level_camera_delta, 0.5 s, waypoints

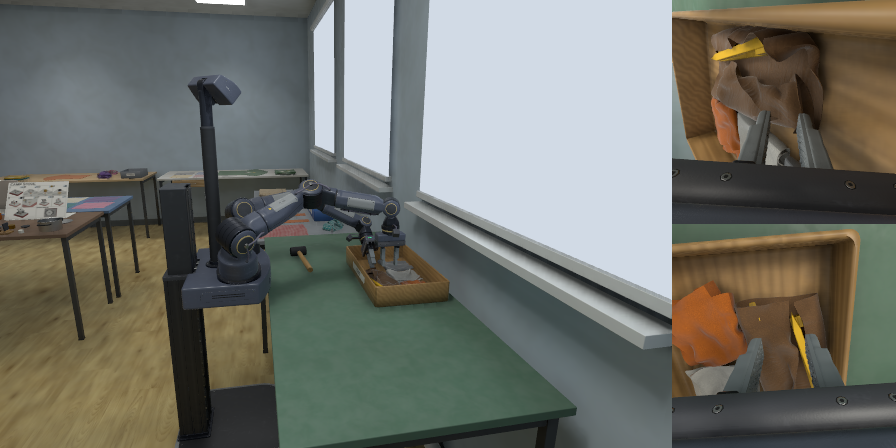R 209 546 1512, 0 100 -1, -98 0 -20, 40. L 168 640 1757, 16 62 -77, -13 78 61, 25. Base. Camera 688, 0 25 97, 100 0 0

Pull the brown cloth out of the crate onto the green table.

R500500500 L500500501500500499491 B500500500
